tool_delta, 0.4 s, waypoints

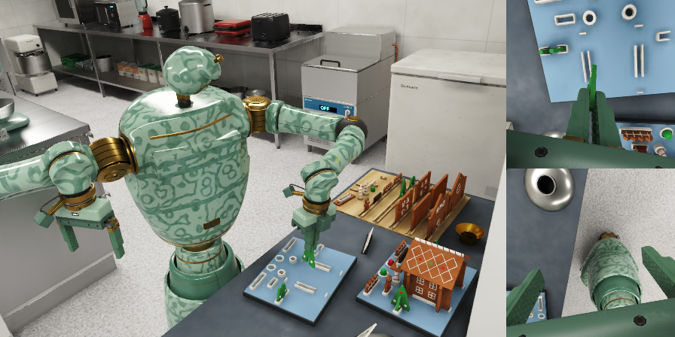R -394 549 724, 0 100 0, -96 0 29, 110. L 90 705 877, -12 99 1, 81 9 58, 5. Base. Camera 871, -4 47 88, 100 9 0

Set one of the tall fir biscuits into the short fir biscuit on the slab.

R500500499500500500500 L516429519492492467501 B500500500
